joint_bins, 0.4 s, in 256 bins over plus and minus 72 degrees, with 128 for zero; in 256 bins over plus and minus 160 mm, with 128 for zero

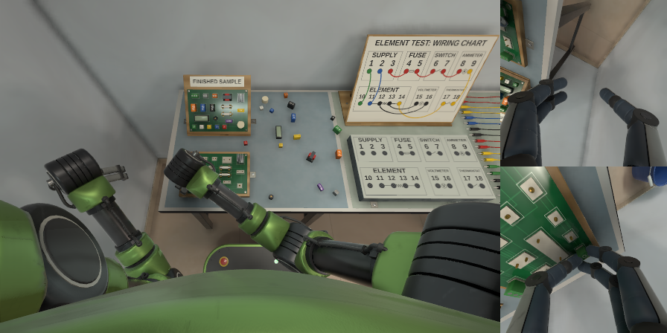R joints -57 13 97 -23 -91 -96, 367 218 -1, -11 37 -92, -89 38 26, 0, tips 0 -11 144, 12 12 146, -12 -3 142. L joints 34 -13 141 -25 -100 -105, 354 419 89, 42 -3 -91, -33 93 -18, 48, tips 0 33 145, 12 -32 147, -12 -32 147. Torso joints 558. Base. Head 0 65. Camera 92 1 741, 42 0 -91, 0 -100 0

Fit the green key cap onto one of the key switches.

128 128 127 128 129 128 0 128 135 123 128 121 123 128 122 124 128 128 128 128 128 128 97 128 128 128 128 128 128 128 128 128 128 128 128 128 128 128
